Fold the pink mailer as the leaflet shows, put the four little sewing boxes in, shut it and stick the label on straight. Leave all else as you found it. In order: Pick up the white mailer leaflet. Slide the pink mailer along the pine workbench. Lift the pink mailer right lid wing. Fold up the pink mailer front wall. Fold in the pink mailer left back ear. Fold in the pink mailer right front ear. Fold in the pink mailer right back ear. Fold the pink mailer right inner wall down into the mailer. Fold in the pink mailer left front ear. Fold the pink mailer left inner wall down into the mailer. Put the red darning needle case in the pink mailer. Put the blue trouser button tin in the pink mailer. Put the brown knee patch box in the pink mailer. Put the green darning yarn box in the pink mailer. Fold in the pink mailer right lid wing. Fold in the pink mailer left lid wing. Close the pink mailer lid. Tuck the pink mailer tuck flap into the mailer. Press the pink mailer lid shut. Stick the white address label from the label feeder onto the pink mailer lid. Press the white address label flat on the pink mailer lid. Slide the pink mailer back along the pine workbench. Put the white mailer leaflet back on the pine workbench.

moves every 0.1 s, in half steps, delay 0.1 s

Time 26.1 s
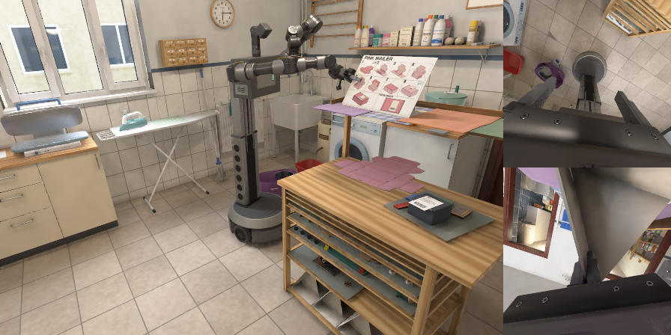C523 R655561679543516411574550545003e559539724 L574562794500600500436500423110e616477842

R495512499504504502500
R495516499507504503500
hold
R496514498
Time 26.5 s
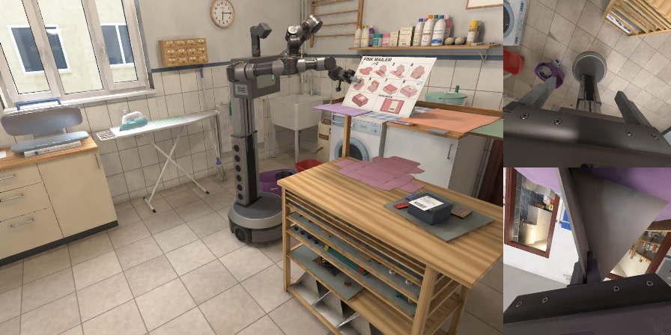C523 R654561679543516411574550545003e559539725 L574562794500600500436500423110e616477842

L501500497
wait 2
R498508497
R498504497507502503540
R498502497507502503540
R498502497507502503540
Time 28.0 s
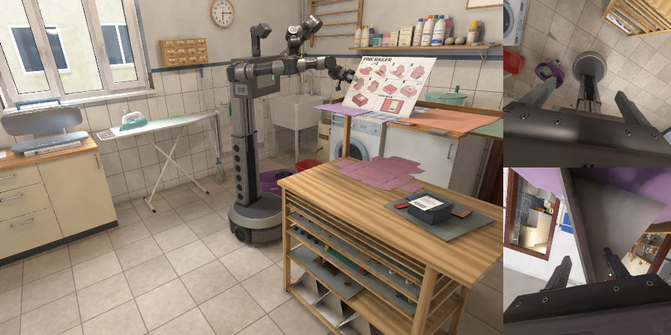C523 R653561680545519413572550548060e558538722 L575562794500600500436500423110e616477842

R464484561500462500500
R458484562503460501497
R445488549507470508500
R434488537509480515500e470486457
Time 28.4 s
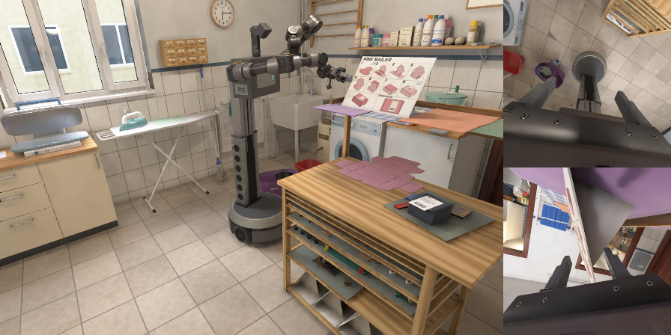C523 R645559692565521427557550566057e548534705 L574562794500600500436500423110e616477842

R429488529512488521500e475416494
R420490515515498526500e468352521
R406490503516506530496e459344529
R392490499519510535500e447372520
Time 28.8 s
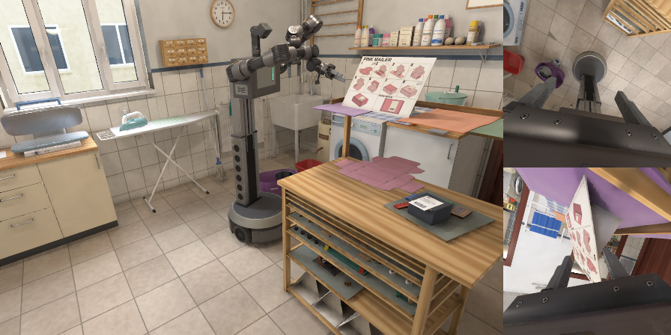C523 R629557696564538433546551573053e541512706 L575562794500600500436500423110e616477842

R386490501522508536500e440390513
R382490498523508538500e430398512
R385492499523508538496e428404515
R395504500524512532500e438424516
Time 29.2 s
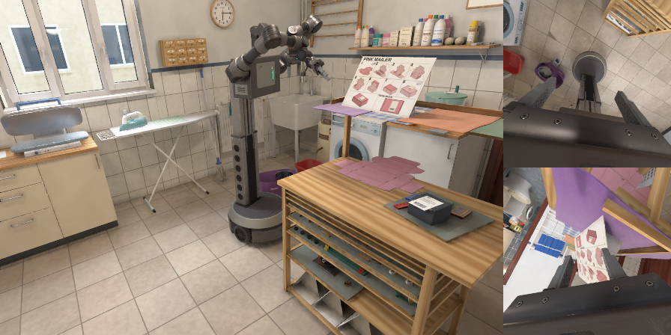C523 R606555696549561437537551578049e528491708 L574562794500600500436500423110e616477842

R403516502525520527497e449440516
R420532499525526518500e469460518
R436542494525532511500e482474517
R445548491526534508500e490482515
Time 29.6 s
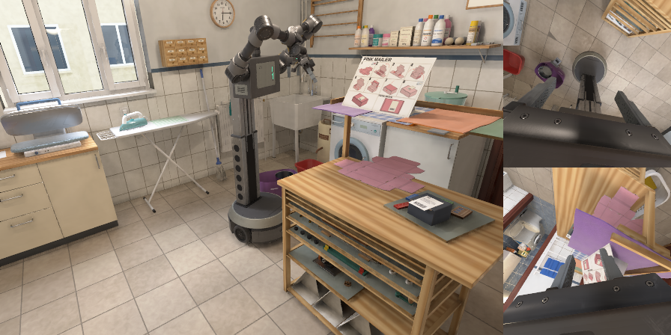C523 R588562696528578444546541579046e520482711 L574562794500600500436500423110e616477842

R450548490525534506496e495494503
R450548490522534506500e496506486
R449550493524536504500
R449548493524534504500
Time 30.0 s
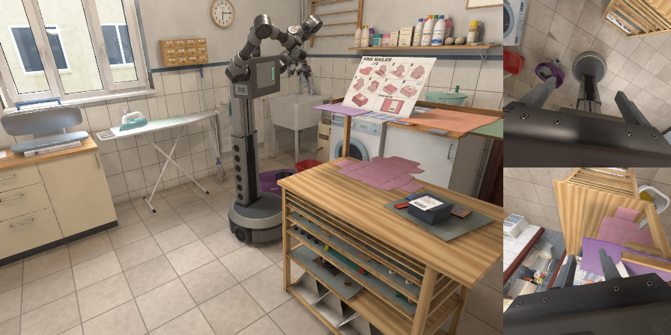C523 R580570694515586451561531573042e519483709 L574562794500600500436500423110e616477842

R450546495522534506495
R450548495522534506500
R453546495521534504500
R452548494523534503500
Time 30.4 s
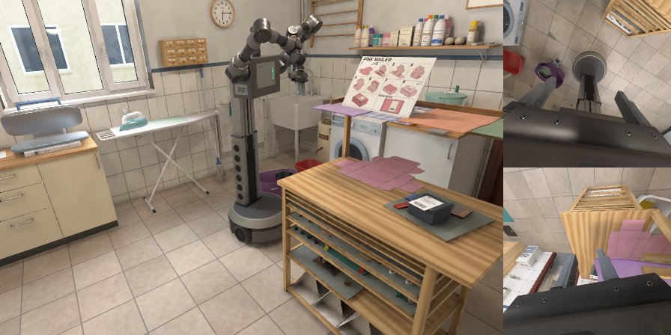C523 R569581693500593465578522558037e517488701 L574562794500600500436500423110e616477842

R452546494524534504496
R450546495524534504500
R451546496524534504500
R454546497522534506500e473534458
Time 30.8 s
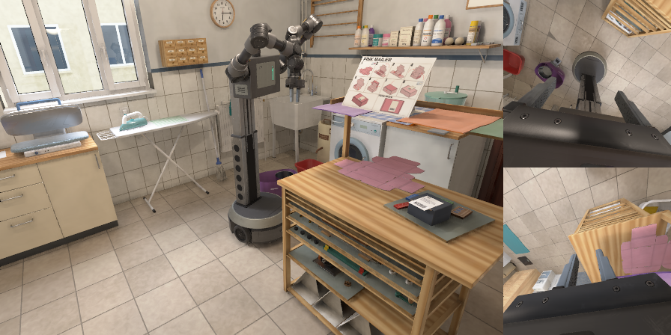C523 R559591692491598482590516541033e512496691 L574562794500600500436500423110e616477842

R456546496521532504495e471536459
R454544497521534504500e465538458
R452546498524534504500e459542455
R454546497524534504500
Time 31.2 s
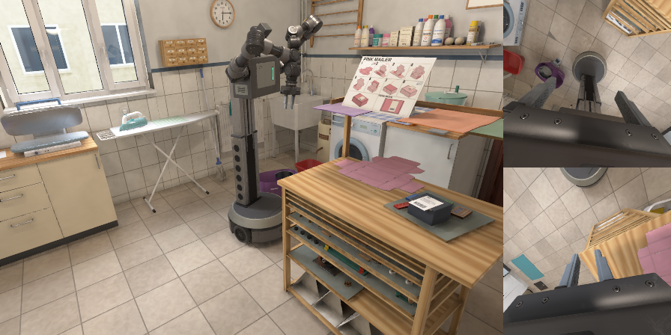C523 R551599692486599497596514524028e505503682 L574562794500600500436500423110e616477842

R455544494523534503496
R456544496521534504500
R457544498521534504500
R457544498524534504500
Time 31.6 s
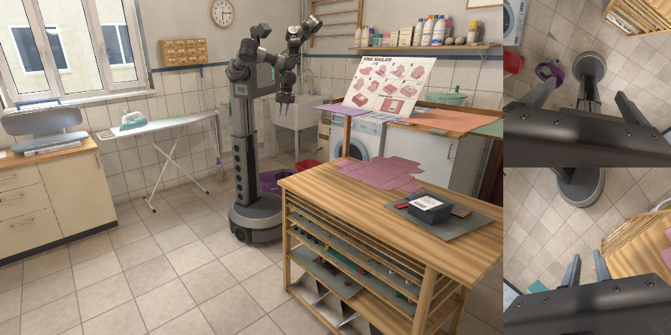C523 R542608691485598516599515502024e496513674 L574562794500600500436500423110e616477842

R459542497523534503495
R469540500519534500500
R483540503515534498500
R493526504509524499500
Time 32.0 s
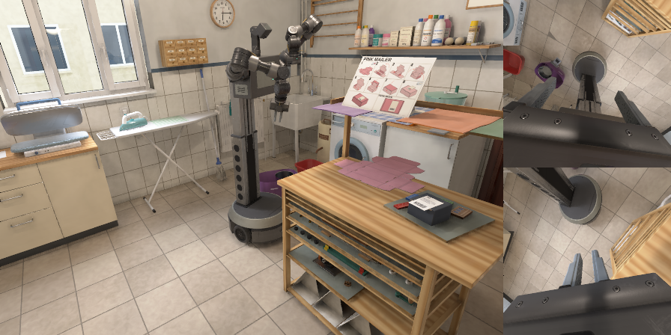C523 R535617691491594533597516480019e485523669 L574562794500600500436500423110e616477842

hold
R503500501500502500500
hold
hold
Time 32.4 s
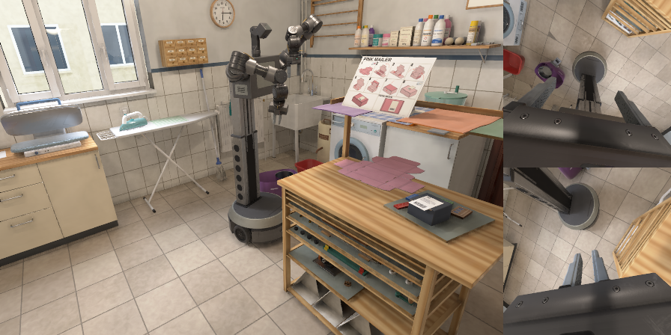C523 R535618691492594534596517476019e484525668 L574562794500600500436500423110e616477842

hold
hold
R497500499
hold
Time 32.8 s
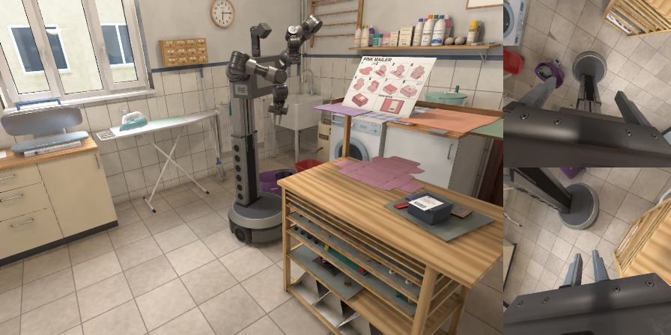C523 R535618691492594534596517476019e484525668 L574562794500600500436500423110e616477842

R500500500
hold
hold
hold
R510514506502516496500
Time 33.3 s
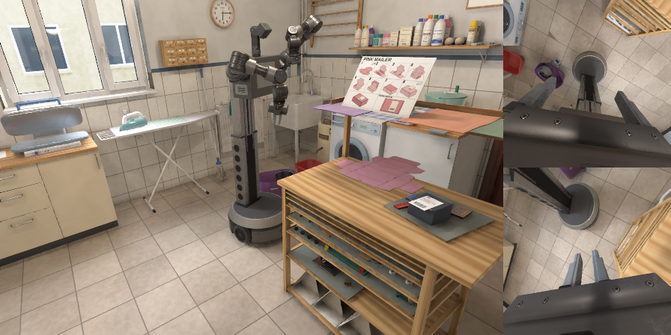C523 R535618691492594534596517476019e484525668 L574562794500600500436500423110e616477842

R521526511502532492497
R527534514501540490500
R533532513500540488500
R534532514501540490500
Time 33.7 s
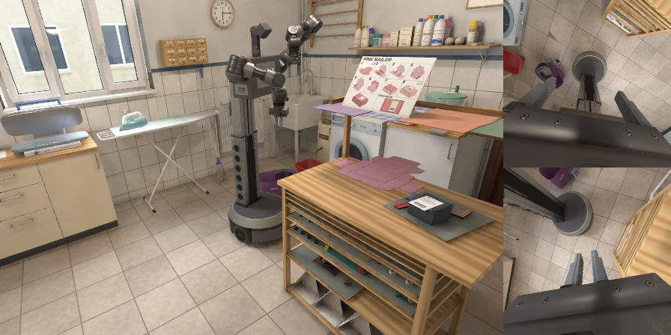C523 R540624693506593535588512454016e479532666 L574562794500600500436500423110e616477842

R536530513501540490497
R536530513500540488500
R533530513500538488500
R533530513500540488500
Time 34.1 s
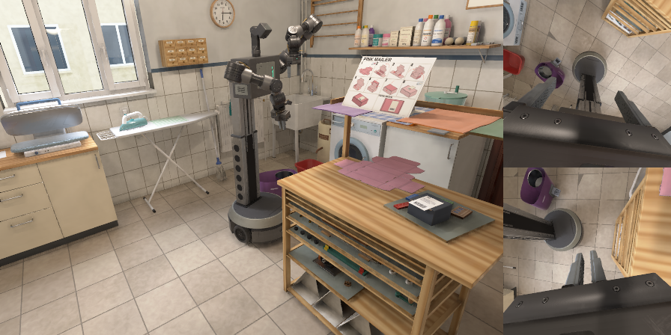C523 R546630695520592532575507434013e476539665 L574562794500600500436500423110e616477842

R533530513501540490497
R535530512500540488500
R535530512500538488500
R534530510500540488500e504530500
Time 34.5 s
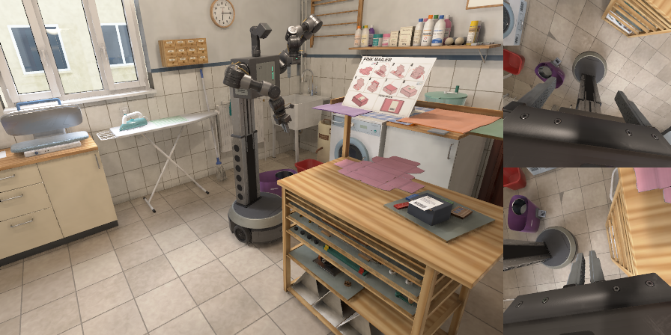C523 R553636698535590525554502416010e476547665 L574562794500600500436500423110e616477842

R532530511501540490500
R531530509499540491500
R531532509499538491497
R531530509500538488500
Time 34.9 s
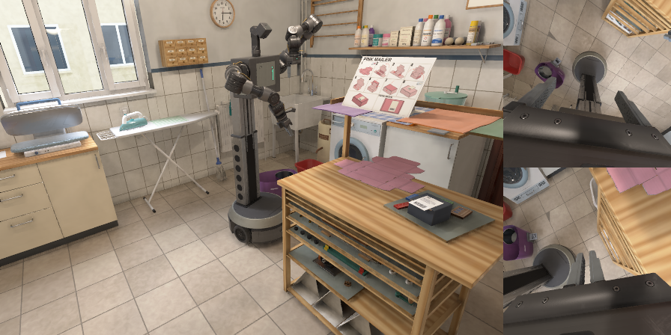C523 R560642700546588513528500404010e479553665 L574562794500600500436500423110e616477842

R532530511500540488500
R531530509500540488500
R531530509498538489495e539538511
R528530509499540491500
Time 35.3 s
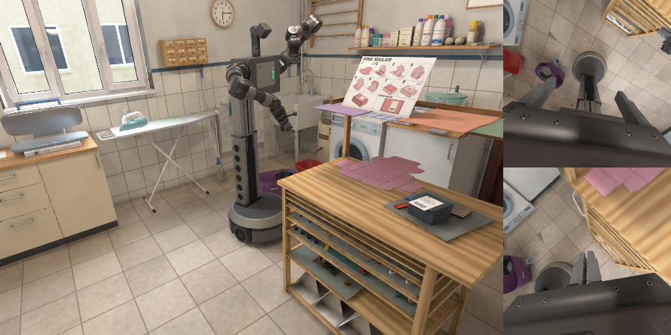C523 R567649701555584499500499400000e485562667 L574562794500600500436500423110e616477842

R529528510501540490500
R529530510500540488500
R528528509498536489500
R517518506499524494500
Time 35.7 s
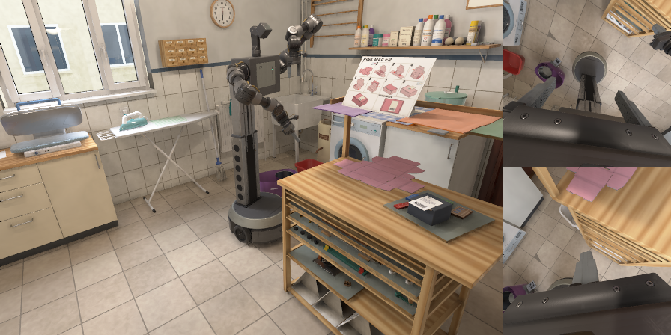C523 R573655703558580483473500404000e494571670 L574562794500600500436500423110e616477842

hold
hold
hold
hold
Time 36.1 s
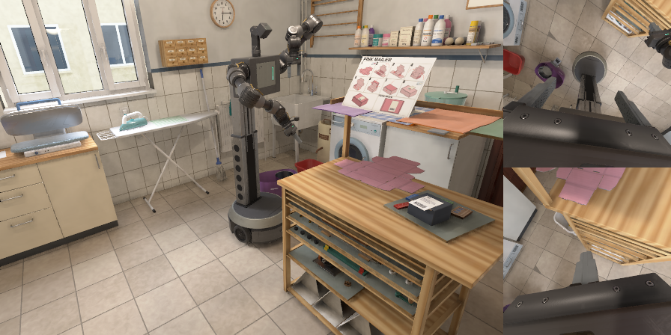C523 R574656704558579479466500406000e495573671 L574562794500600500436500423110e616477842

L500500500500498500500
L501502497498496501500
L500504493498490504500
L499506487496484505500
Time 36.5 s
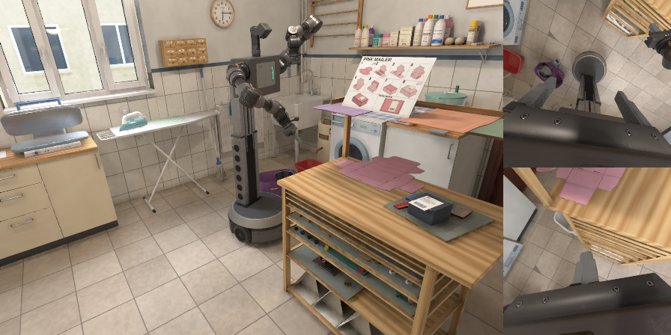C523 R574656704558579479466500406000e495573671 L574562793499600499438499421110e617478842

L499508482494478506500
L499510479493474509500
L499510475494468510500
L500512472494462513500
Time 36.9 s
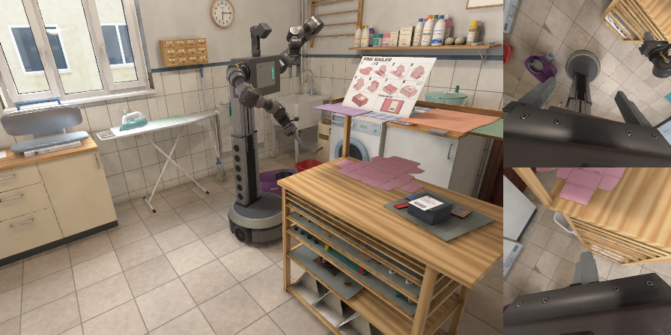C523 R574656704558579479466500406000e495572671 L574564790495600495451493413110e620481840

L499516468492456514500
L499518463491450517500
L501518460493446520500
L502520457493440523500
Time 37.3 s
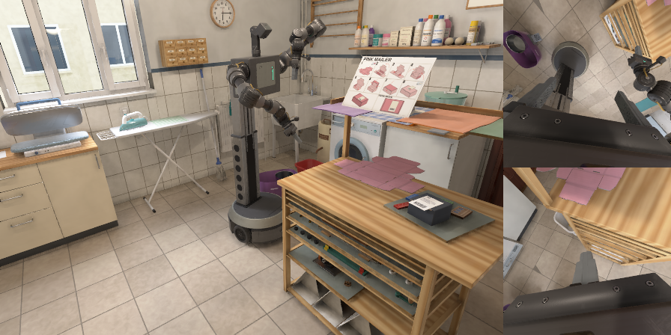C523 R574656704558579479466500406000e495572671 L574567782486598486487485402110e625487839

L505520453494434525500
L506522452496430528500
R500500500 L508524451498426532500
L510526450500422535500
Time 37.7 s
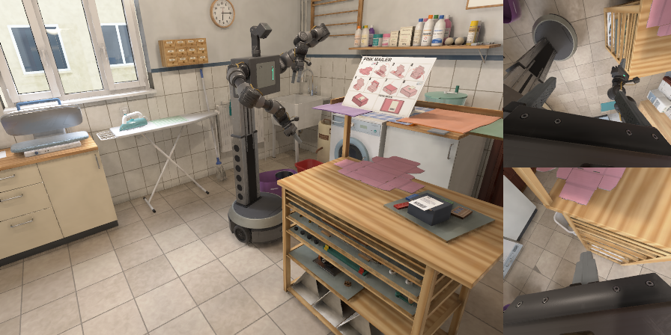C523 R574656704558579479466500406000e495572671 L575572772476594475539485409110e632497837

L514528450501418537500
L519530449503416540500
L522534447505412544500
L526536450507410547500
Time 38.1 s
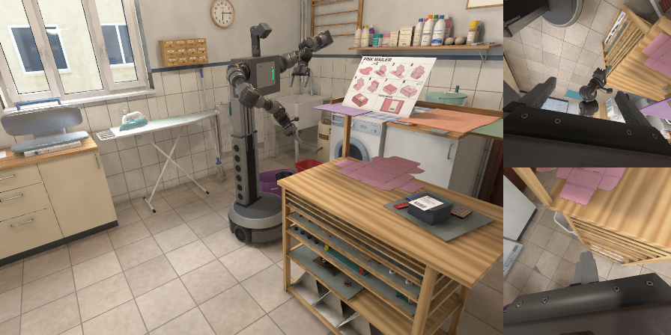C523 R574656704558579479466500406000e495572671 L578577763470588463580501440110e639510836

L530540452509408550500
L536542455510408552500
L541548459511404554500
L543550463511406557500
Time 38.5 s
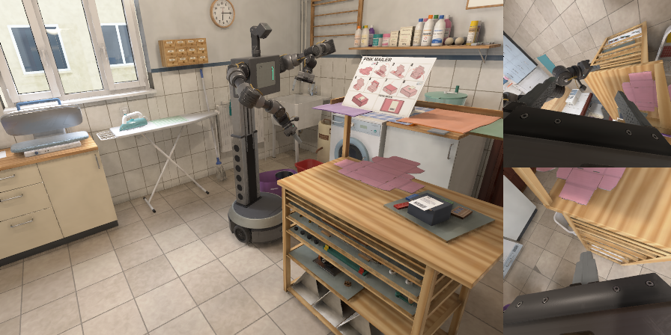C523 R574656704558579479466500406000e495572671 L586587752470579447591541510110e644525837

L546556468512406558500
L549560473512406558500
L551564481512406558500
L551566488512406558500
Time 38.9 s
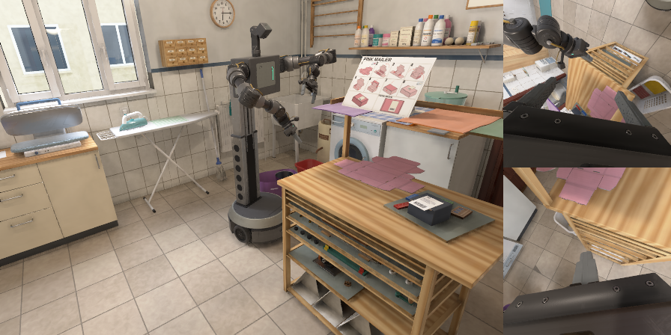C523 R574656704558579479466500406000e495572671 L595599746478573436543567561110e647541840

L552570494512408558500e506562518
L554572500509410558500
L552574506508412556500
L552576513506414552500
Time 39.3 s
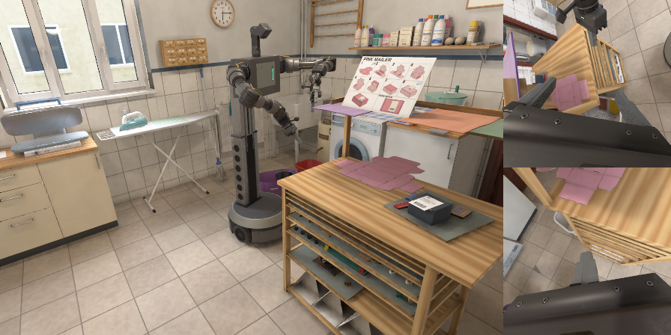C523 R574656704558579479466500406000e495573671 L605612745489572431478566572110e648554844

L549576520505418551500e496558524
L546576526503420547500e494554525
L542572531502422543500e494548522
L539572535501426541500e493546523
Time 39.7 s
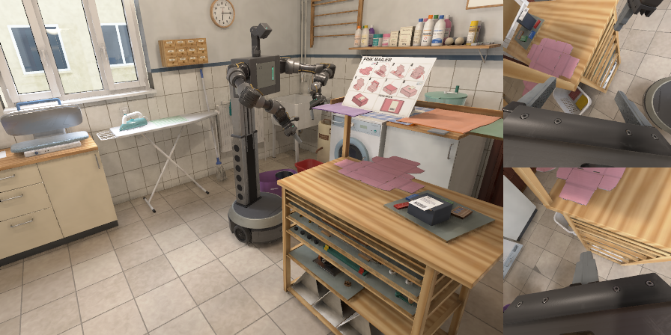C523 R574656704558579479466500406000e495573671 L616629750506573432419543539110e647566849

L538568536499430538500
L532564537499436533500
L527558537499442529500
L525554538498444524500e492532519
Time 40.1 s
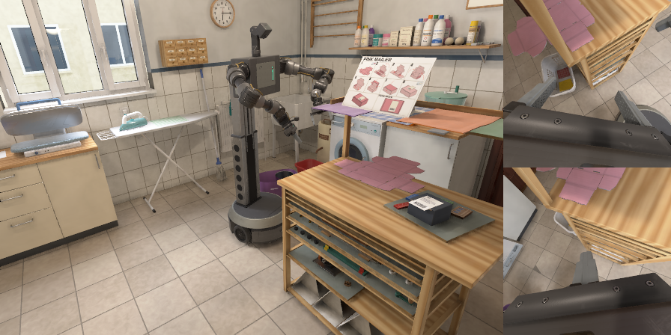C523 R574656704558579479466500406000e495573671 L623643758518576437402520496110e645575854

L523548538498450520500e493524516
L516542535497456518500e493522516
L514538531498462515500e495522515
L512532528498468513500e496518512
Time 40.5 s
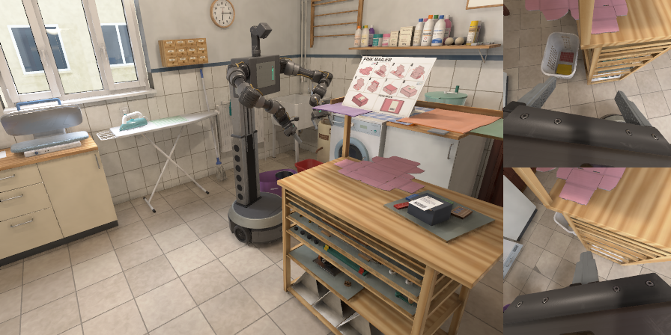C523 R574656704558579479466500406000e495573671 L626651764526577442406508467110e644580857

L512526523499474510500e497514511
L507518519498480508500e496510509
L505512513499486505500
L502506508499492503500
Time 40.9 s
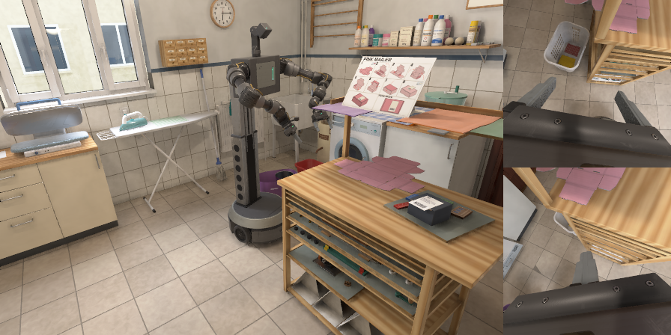C523 R574656704558579479466500406000e495573671 L629656768530579446413501451110e643582859

hold
hold
hold
B500500498
B499500493
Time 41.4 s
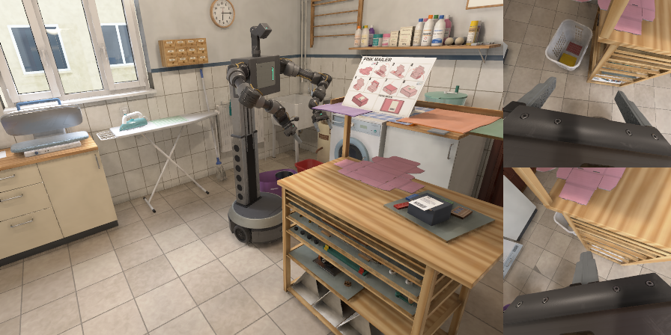C523 R574656704558579479466500406000e495573671 L629656769531579447414500449110e643582859

B499500486
B498500479
B498500472
R497500499 L498500497 B497500465
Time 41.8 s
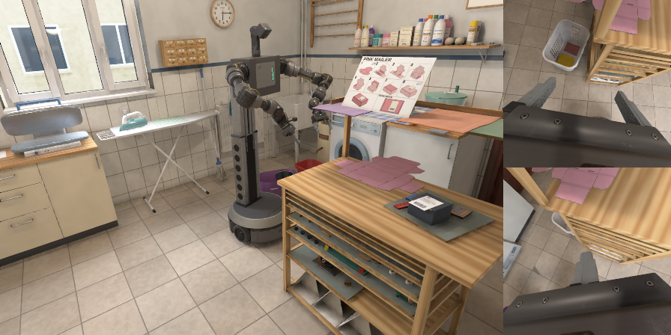C523 R569656701557579476462500408000e486573672 L626656764529579446412500453110e644582852

R497500499 B497500459
B497500453
B496500447
R499500498 B495500441
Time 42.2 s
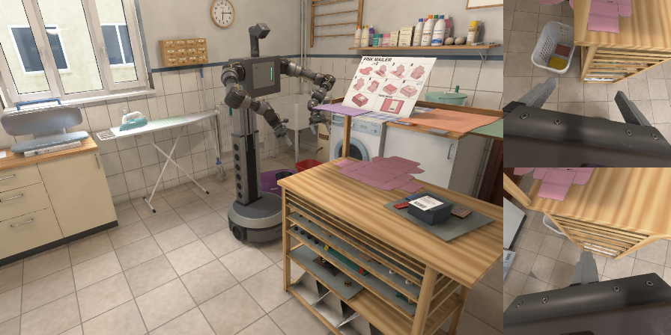C523 R549656693553579469449500414000e466573676 L615656747520579442406500467110e646582833

B495500436
R496498500 B495500432
L497500499 B495500427
B494500423
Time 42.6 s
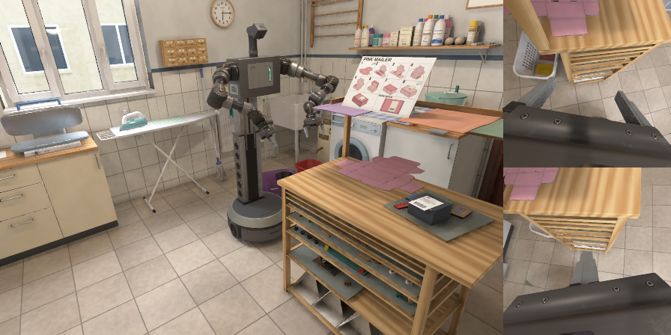C523 R522656687546579459433500425000e436573687 L597656727509579439401500485110e644582806

B494501419
B493501416
L498498501 B494501415
B493501413
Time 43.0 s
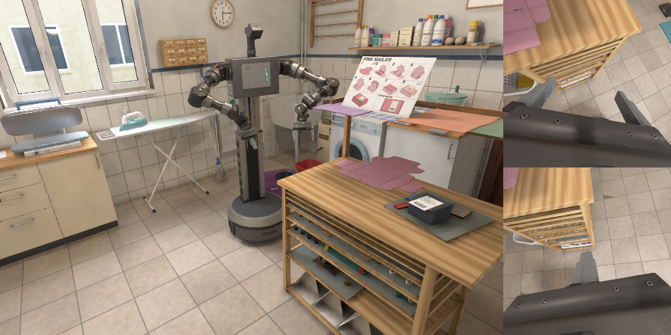C523 R488656688535579449418500443000e405573708 L570656709494579439400500509110e635583774

B493501411
B493501411
B494501411
R498500501 B494501412
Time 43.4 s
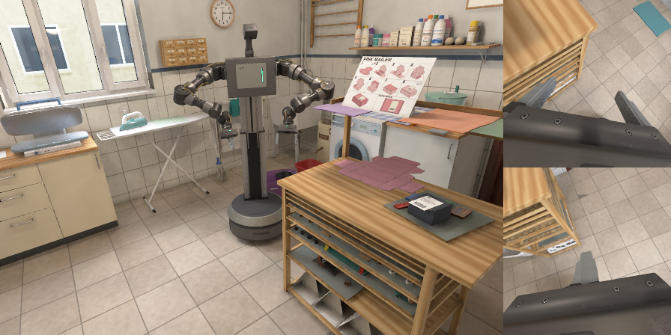C523 R456656696523579443407500463000e377573738 L541656698481579442405500531110e616583743

B493501414
B493501415
B494501417
B494501420
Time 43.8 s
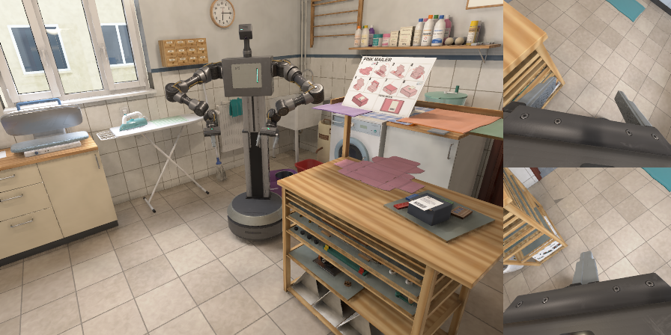C523 R421656715506579439400500490000e358573773 L504656693465579449417500556110e591583719

B494501423
R502500499 B495501426
B495501431
B495501436
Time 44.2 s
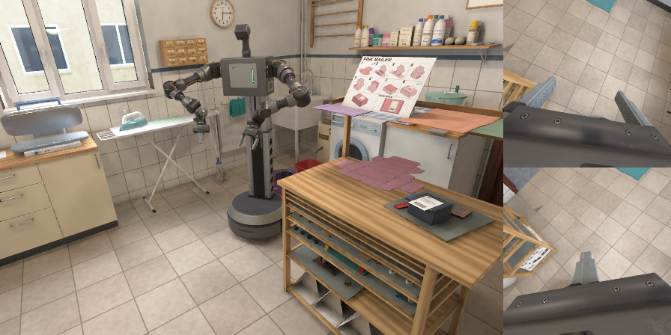C523 R401656733494579439400500509000e350573806 L478656696456579457430500571110e566583703

B496501442
L503498501 B497501447
B497501452
R501500497 B497501458
